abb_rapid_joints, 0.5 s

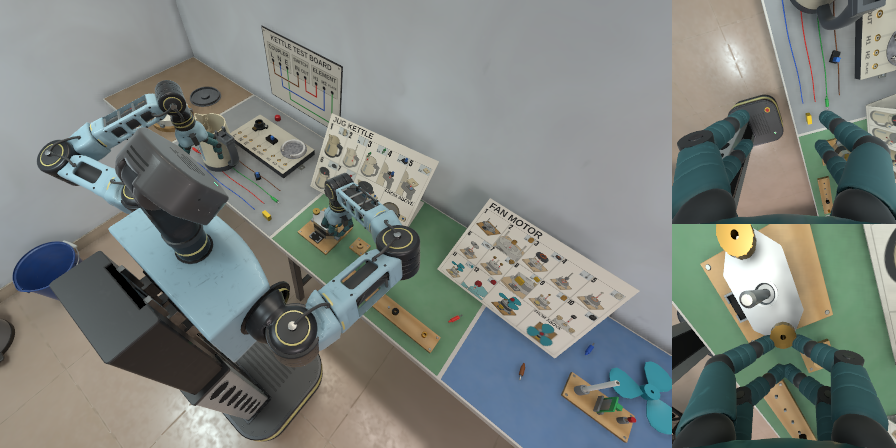R joints 90 14 -109 86 91 -72 94, 460 -15 89, 0 -1 -100, 92 -39 0, 14, tips 18 -15 130, 19 15 130, -19 5 130, -19 -4 129. L joints 102 112 -83 134 -79 101 8, 291 401 271, 7 -6 -100, 96 -26 8, 72, tips 19 44 131, 19 -44 131, -19 -44 131, -19 44 131. Torso joints 686. Base. Camera -11 -386 1020, 43 35 -83, 66 -76 2
T_ROB_R: MoveAbsJ [90.1,14.2,-108.7,86.0,91.4,-72.1,94.3], vmax, fine, tool0;
T_ROB_R: g_MoveTo 13.8;
T_ROB_R: Set_thumb [18.2,-15.5,129.6];
T_ROB_R: Set_index [18.6,14.6,129.5];
T_ROB_R: Set_middle [-18.6,5.2,129.7];
T_ROB_R: Set_ring [-18.6,-4.2,129.3];
T_ROB_L: MoveAbsJ [101.9,111.8,-83.2,133.7,-79.3,100.9,7.9], vmax, fine, tool0;
T_ROB_L: g_MoveTo 71.9;
T_ROB_L: Set_thumb [18.6,44.2,130.8];
T_ROB_L: Set_index [18.6,-44.0,131.4];
T_ROB_L: Set_middle [-18.6,-43.9,131.4];
T_ROB_L: Set_ring [-18.6,44.2,131.4];
Set_torso [686.2];
Set_base [0.0,0.0,0.0];

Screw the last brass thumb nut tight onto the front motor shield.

T_ROB_R: MoveAbsJ [90.1,13.9,-108.6,85.7,91.4,-71.9,94.1], vmax, fine, tool0;
T_ROB_R: g_MoveTo 25.3;
T_ROB_R: Set_thumb [18.1,-22.2,130.1];
T_ROB_R: Set_index [18.6,21.6,130.1];
T_ROB_R: Set_middle [-18.6,16.8,130.3];
T_ROB_R: Set_ring [-18.6,-16.0,129.8];
T_ROB_L: MoveAbsJ [101.9,111.9,-83.1,133.7,-79.2,101.0,7.8], vmax, fine, tool0;
T_ROB_L: g_MoveTo 72.3;
T_ROB_L: Set_thumb [18.6,44.2,130.7];
T_ROB_L: Set_index [18.6,-44.9,131.3];
T_ROB_L: Set_middle [-18.6,-44.8,131.3];
T_ROB_L: Set_ring [-18.6,45.0,131.2];
Set_base [0.1,0.2,0.0];
